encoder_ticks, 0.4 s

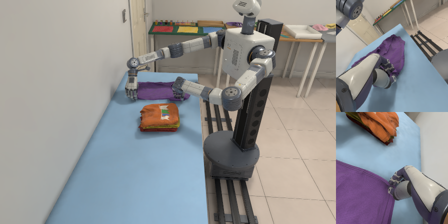R joints 77 14 -75 25 105 -67 -59, 731 -162 14, -9 -3 -100, 47 88 -7, 2, tips 17 42 121, 21 58 123, 4 61 124, -12 59 121, -28 61 109. L joints 68 27 -83 90 111 -60 -55, 453 -32 15, -14 -12 -98, 28 95 -16, 5, tips 16 -40 121, 21 -60 124, 4 -61 124, -13 -60 121, -28 -63 109. Torso joints 603. Base. Camera 1036 1223 816, -30 -78 -55, -93 36 1
2927,2212,1193,2333,3238,1281,1381,2,17,42,121,21,58,123,4,61,124,-12,59,121,-28,61,109,2826,2355,1105,3076,3309,1363,1428,5,16,-40,121,21,-60,124,4,-61,124,-13,-60,121,-28,-63,109,603,0,0,2048

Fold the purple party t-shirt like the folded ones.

2930,2204,1192,2317,3236,1272,1378,0,17,45,120,21,55,123,4,59,124,-12,58,121,-28,60,109,2826,2354,1105,3075,3310,1361,1428,0,16,-45,120,21,-57,123,4,-59,124,-13,-58,121,-27,-60,109,603,0,0,2048
